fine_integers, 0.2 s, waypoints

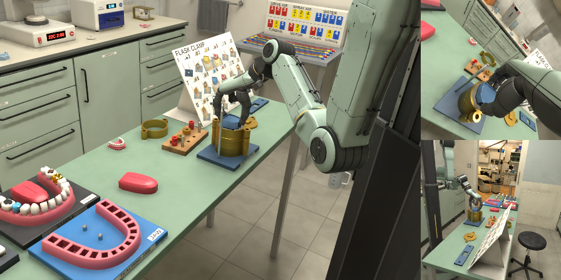R 157 -448 986, -9 -9 -99, 67 -75 1, 50, tips 20 21 149, 30 89 150, 8 89 150, -13 52 67. Base. Camera 567 557 1489, -28 -83 -48, -95 29 6
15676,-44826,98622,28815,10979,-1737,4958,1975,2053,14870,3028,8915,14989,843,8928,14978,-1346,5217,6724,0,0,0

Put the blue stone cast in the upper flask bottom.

15683,-44786,98078,28821,10950,-1961,3515,2057,3985,14560,2979,7897,14882,749,7924,14746,-1345,5225,6726,75,0,-6
